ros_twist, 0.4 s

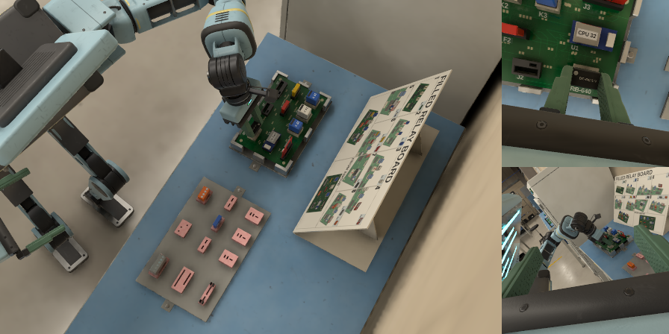R 416 -124 402, 20 98 -7, 93 -21 -30, 110. L 485 373 65, 33 6 -94, 21 -98 1, 31. Base. Camera 989 -194 1591, -26 29 -92, 74 68 0

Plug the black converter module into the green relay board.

right_twist: {linear: {x: 0.000, y: 0.000, z: 0.000}, angular: {x: 0.00, y: 0.00, z: 0.00}}
right_gripper: {position: 0.110}
left_twist: {linear: {x: 0.004, y: -0.003, z: -0.016}, angular: {x: 0.02, y: 0.00, z: 0.02}}
left_gripper: {position: 0.022}
cmd_vel: {linear: {x: 0.000, y: 0.000}, angular: {z: 0.000}}
